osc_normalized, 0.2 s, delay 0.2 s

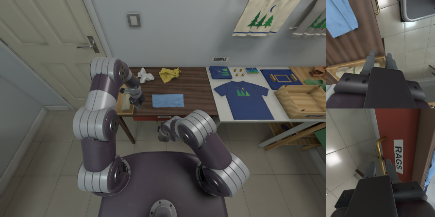R 455 -6 695, 70 0 -71, 71 -1 70, 31. L 496 162 904, 1 0 -100, -91 43 -1, 32. Base. Head 0 57. Camera 13 1 1627, 54 0 -84, 0 -100 0

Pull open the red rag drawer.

[0.044, -0.002, -0.032, 0.000, 0.000, 0.000, 0.48, 0.000, 0.000, 0.000, 0.000, 0.000, 0.000, 0.32, 0.000, 0.000, 0.000, 0.000, 0.000]
